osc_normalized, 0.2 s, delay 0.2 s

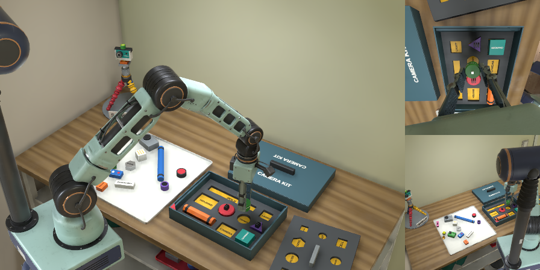R 552 -114 98, 0 1 -100, -87 -49 -1, 40. Base. Camera -359 -1008 1307, 51 62 -59, 77 -64 -1

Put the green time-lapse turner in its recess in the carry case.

[0.001, -0.004, -0.006, 0.000, 0.000, 0.000, 0.55, 0.000, 0.000, 0.000]
